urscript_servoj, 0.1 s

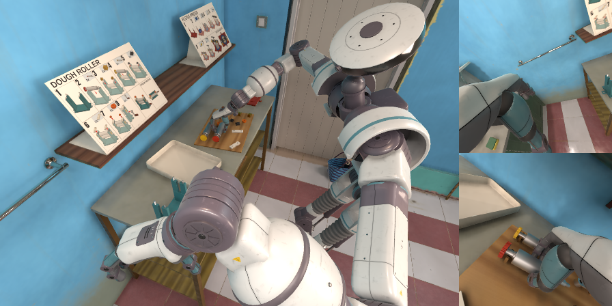R joints 74 85 -80 117 35 -47 71, 588 -491 848, 1 1 -100, 97 -25 1, 33, tips 21 31 153, 33 84 155, 9 85 154. L joints 75 67 -10 99 69 -100 13, 657 564 1295, 0 0 -100, -100 0 0, 119, tips 21 14 152, 30 -130 154, 6 -130 154. Torso joints 488. Base. Camera 516 785 1796, 1 -75 -67, -100 -1 0
servoj([1.2893, 1.4896, -1.3983, 2.0445, 0.6090, -0.8178, 1.2471]) # right
rq_move(185) # right
set_thumb([0.021, 0.031, 0.153]) # right
set_index([0.033, 0.084, 0.155]) # right
set_middle([0.009, 0.085, 0.154]) # right
servoj([1.3042, 1.1713, -0.1803, 1.7328, 1.2059, -1.7404, 0.2234]) # left
rq_move(0) # left
set_thumb([0.021, 0.014, 0.152]) # left
set_index([0.030, -0.130, 0.154]) # left
set_middle([0.006, -0.130, 0.154]) # left
set_torso([0.488])
set_base([0.000, 0.000, 0.0000])

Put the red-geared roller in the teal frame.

servoj([1.3150, 1.5158, -1.3633, 2.0818, 0.6737, -0.8571, 1.2020]) # right
rq_move(216) # right
set_thumb([0.024, 0.059, 0.145]) # right
set_index([0.032, 0.070, 0.151]) # right
set_middle([0.008, 0.072, 0.149]) # right
servoj([1.3004, 1.1731, -0.1783, 1.7332, 1.2073, -1.7387, 0.2229]) # left
set_base([0.000, 0.000, -0.0001])
